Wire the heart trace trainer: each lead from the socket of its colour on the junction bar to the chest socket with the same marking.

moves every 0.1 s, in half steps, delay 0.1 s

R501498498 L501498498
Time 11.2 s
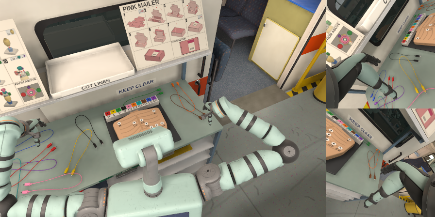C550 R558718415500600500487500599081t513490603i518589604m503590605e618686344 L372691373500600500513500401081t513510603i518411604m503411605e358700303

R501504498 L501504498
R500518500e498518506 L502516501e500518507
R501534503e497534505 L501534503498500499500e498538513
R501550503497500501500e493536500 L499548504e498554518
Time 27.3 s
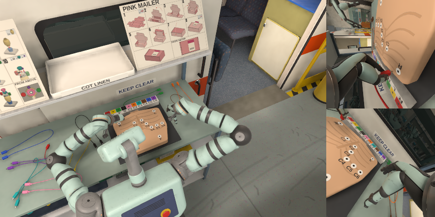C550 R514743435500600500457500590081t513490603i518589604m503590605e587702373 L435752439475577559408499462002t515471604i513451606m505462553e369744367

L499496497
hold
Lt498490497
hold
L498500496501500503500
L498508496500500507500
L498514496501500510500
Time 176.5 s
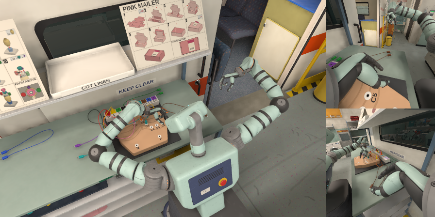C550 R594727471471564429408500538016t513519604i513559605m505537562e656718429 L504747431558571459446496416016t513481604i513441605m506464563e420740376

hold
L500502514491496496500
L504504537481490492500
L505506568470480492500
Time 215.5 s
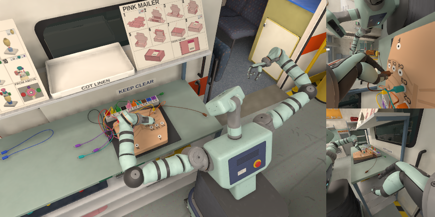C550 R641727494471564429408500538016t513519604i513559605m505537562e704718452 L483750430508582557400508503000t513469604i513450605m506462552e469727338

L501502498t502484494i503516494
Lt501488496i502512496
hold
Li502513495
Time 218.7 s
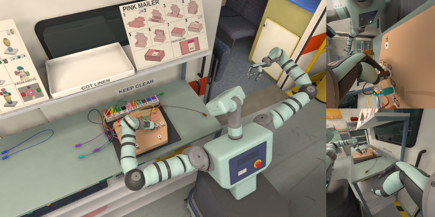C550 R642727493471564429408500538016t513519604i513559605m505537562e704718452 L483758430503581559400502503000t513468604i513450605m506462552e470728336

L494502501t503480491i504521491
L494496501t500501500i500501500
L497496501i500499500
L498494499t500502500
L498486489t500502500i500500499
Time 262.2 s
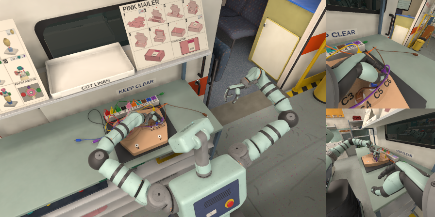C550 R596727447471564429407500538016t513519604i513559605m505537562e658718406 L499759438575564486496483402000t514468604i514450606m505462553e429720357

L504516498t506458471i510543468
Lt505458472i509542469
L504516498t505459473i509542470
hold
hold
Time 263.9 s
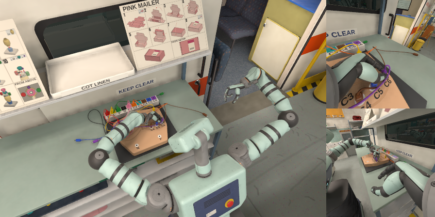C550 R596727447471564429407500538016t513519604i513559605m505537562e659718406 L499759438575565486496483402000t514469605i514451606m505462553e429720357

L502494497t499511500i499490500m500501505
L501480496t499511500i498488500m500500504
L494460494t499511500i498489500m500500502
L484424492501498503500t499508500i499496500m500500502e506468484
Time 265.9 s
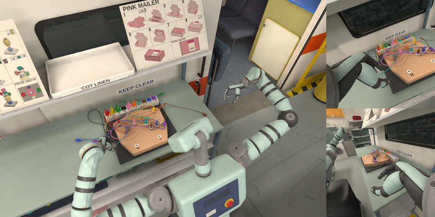C550 R596726447471564429407500538016t513519604i513559605m505537562e659718406 L439726376540589521551497414016t513481604i513441605m505464562e427729285

L480498469499486504500
L492498487
hold
hold
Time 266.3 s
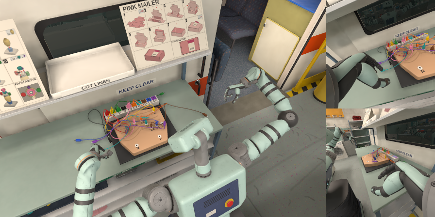C550 R596727447471564429407500538016t513519604i513559605m505537562e659718406 L433726368534590526561500421016t513481604i513441605m505464562e430733279

hold
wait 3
L503498499
hold
L501498498
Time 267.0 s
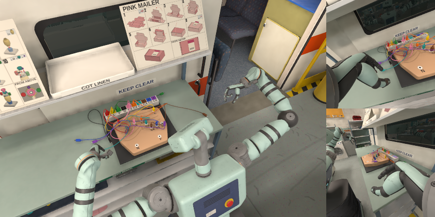C550 R596727447471564429407500538016t513519604i513559605m505537562e659718406 L433726368534591526561500420016t513481604i513441605m505464562e430733279

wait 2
R490498501507498507500
R479498503515494517500
R465496505523492530500
R451492508530492537500
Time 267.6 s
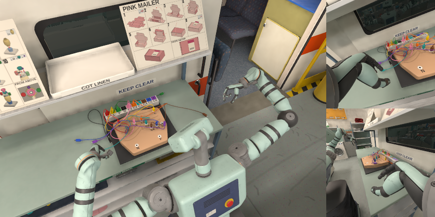C550 R593727448468566432407492536016t513519604i513559605m505537562e658718406 L433726368534591526561500420016t513481604i513441605m505464562e430733279

R444490508533494541500
R439488505530496545500
R431482502529500546500
R422478501529504546500
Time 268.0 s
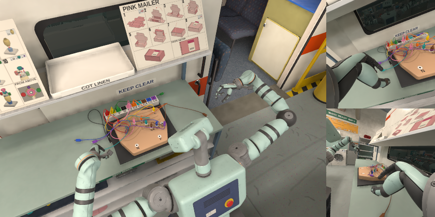C550 R579725451448567447415453524016t513519604i513559605m505537562e658720409 L433726368534591526561500420016t513481604i513441605m505464562e430733279

R413476500526510547500
R404474496524514547500
R395472492520520542500
R389474490516526537500
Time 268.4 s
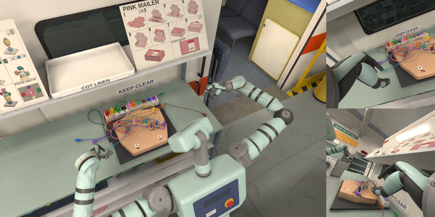C550 R561720451427556462435426517016t513519604i513559605m505537562e656722412 L433726368534591526561500420016t513481604i513441605m505464562e430733279

R384478487511530529500
R381486483508532517500
R381498476508534503500
R384510468508534488500
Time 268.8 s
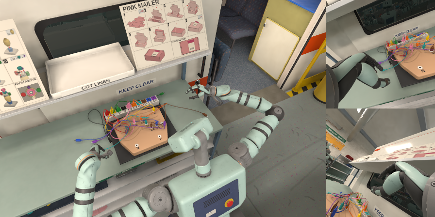C550 R535716450411542484455413521016t513519604i513559605m505537562e649727423 L433726368534591526561500421016t513481604i513441605m505464562e430733279

R391520461510532475500e409520571
R401528457512528465500e398494562
R419536455516524455500
R438540456518518452500
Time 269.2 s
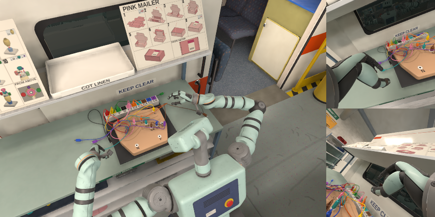C550 R511721443418557507447420526016t513519604i513559605m505537562e631731438 L433726368534591526561500421016t513481604i513441605m505464562e430733279

R456538458521514451500
R468536462524510451500
R480534465524506451500
R490534469525502452500
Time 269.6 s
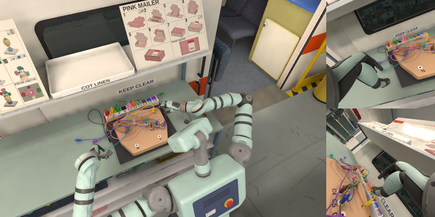C550 R500733434449582528421443521016t513519604i513559605m505537562e609718442 L433726368534591526561500420016t513481604i513441605m505464562e430733279

R497530472527500453500
R502526475527500453500
R507524478527498453500
R511526481529496454500
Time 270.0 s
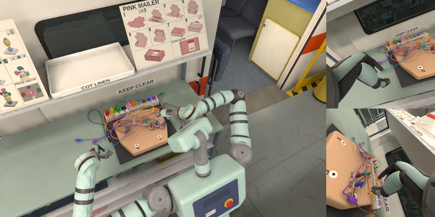C550 R500740430476587543406467514016t513519604i513559605m505537562e600710440 L433727368534591526561500420016t513481604i513441605m505464562e430733280

R513530487524496461500
R513534495520496467500
R512530501515496478500
R508520503508498488500
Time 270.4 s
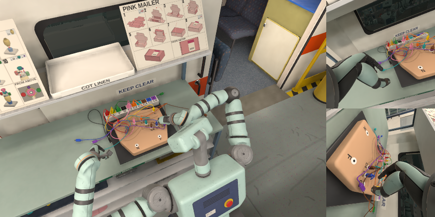C550 R503747428500581558400495507016t513519604i513559605m505537562e590704437 L433727368534591526561500420016t513481604i513441605m505464562e430733280

R504510501
hold
hold
hold
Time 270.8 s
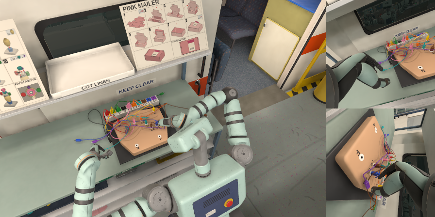C550 R504750428504579561400500506016t513519604i513559605m505537562e589705437 L433726368534591526561500420016t513481604i513441605m505464562e430733280

hold
hold
R504496501
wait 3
R504528512
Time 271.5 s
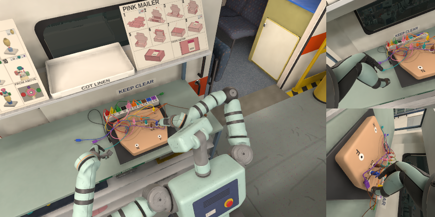C550 R504750428504579561400500506016t513519604i513559605m505537562e589705437 L433726368534591526561500420016t513481604i513441605m505464562e430733280

R505554525
R504548522
R504528512e500516507
R503510502e502506504
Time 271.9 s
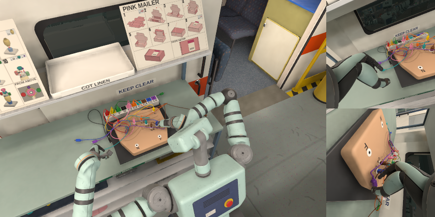C550 R504759433504579561400500506016t513519604i513559605m505537562e590711440 L433727369534591526561500420016t513481604i513441605m505464562e430733280

R504500498
R503498499
hold
Rt499501500i499499500
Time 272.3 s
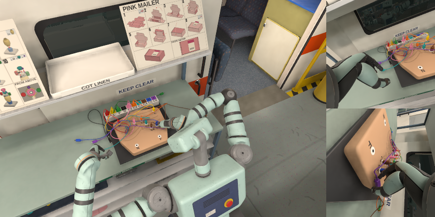C550 R504760433504579561400500506016t513519604i513559605m505537562e590711440 L433726368534591526561500420016t513481604i513441605m505464562e430733280

Rt499504500i499496500
hold
Ri500496500
Rt500503500i500495500
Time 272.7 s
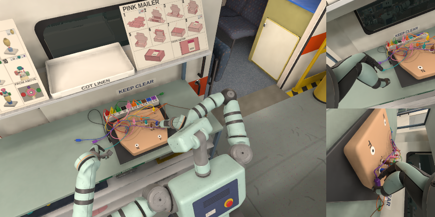C550 R504760433504579561400500506011t512523604i512557605m505537562e590711440 L433726368534591526561500420016t513481604i513441605m505464562e430733280

Rt500503500
Ri500495500
Rt500503500i500495500
Rt500503500i500495500
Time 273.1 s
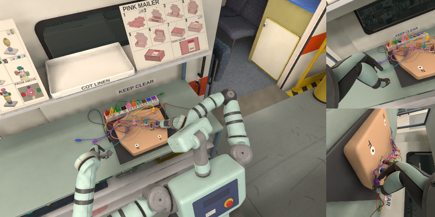C550 R504760433504579561400500506007t512525604i513552605m505537562e590711440 L433727368534591526561500420016t513481604i513441605m505464562e430733280

Rt500499500i500498499
Rt501508498i502491497m500500499
Rt502516495i503483493m501500497
Rt503522492i504480491
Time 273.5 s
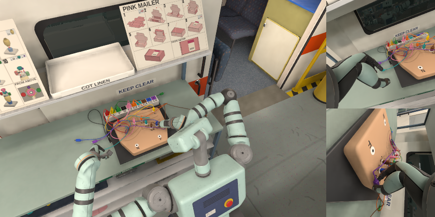C550 R504760433504579561400500506004t512526604i513549605m505537562e590711440 L433727368534591526561500420016t513481604i513441605m505464562e430733280

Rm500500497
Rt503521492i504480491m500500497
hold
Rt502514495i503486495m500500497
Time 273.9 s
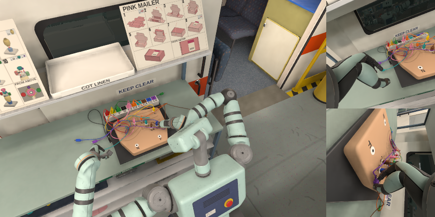C550 R504760433504579561400500506002t513528604i513548605m505537558e590711440 L433726368534591526561500420016t513481604i513441605m505464562e430733280

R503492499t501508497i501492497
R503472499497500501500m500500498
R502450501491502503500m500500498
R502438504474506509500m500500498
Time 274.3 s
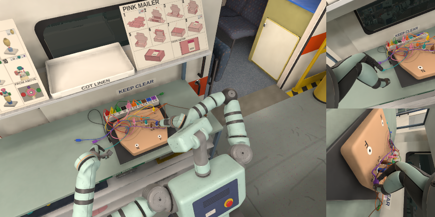C550 R504757433504580560400500506003t512528604i513548605m505537555e591710440 L433727368534591526561500420016t513481604i513441605m505464562e430733280

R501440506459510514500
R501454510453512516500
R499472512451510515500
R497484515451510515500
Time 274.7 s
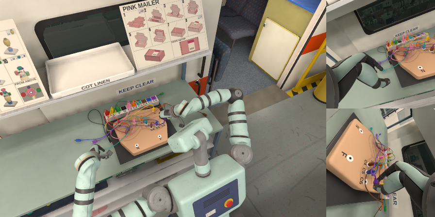C550 R504746434499594533401493515003t512528603i513548605m505537554e597709439 L433726368534591526561500420016t513481604i513441605m505464562e430733280

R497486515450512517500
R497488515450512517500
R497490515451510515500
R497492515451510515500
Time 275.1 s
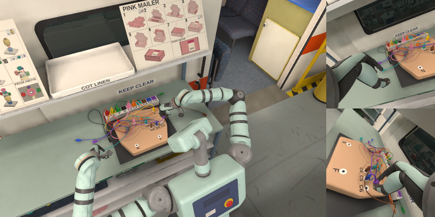C550 R502744436488599496404490526003t512528603i513548605m505537554e602714442 L433726368534591526561500420016t513481604i513441605m505464562e430733280

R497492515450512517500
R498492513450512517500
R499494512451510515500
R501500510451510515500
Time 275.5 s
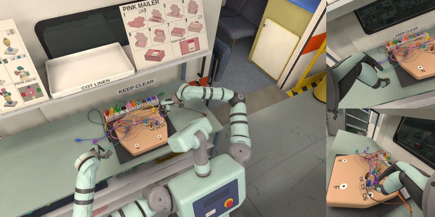C550 R501743438475589461408491538003t512528603i513548605m505537554e605721444 L433726368534591526561500420016t513481604i513441605m505464562e430733280

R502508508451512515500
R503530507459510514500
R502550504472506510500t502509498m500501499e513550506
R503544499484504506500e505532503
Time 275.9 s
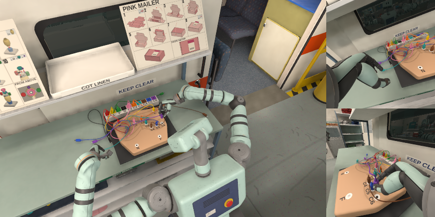C550 R500747440463569437412496547003t512528603i513548605m505537554e608731445 L433726368534591526561500420016t513481604i513441605m505464562e430733280

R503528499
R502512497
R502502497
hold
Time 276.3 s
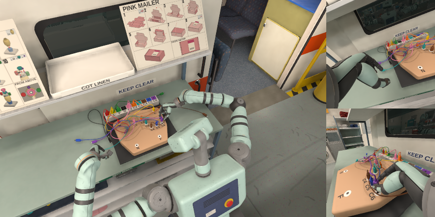C550 R500753440461565434412497548003t513527604i513548605m505538553e610736446 L433726368534591526561500420016t513481604i513441605m505464562e430733279

hold
R496500499497500501500t502510497i502490497
R493502500494500501500t502511497
R494500501
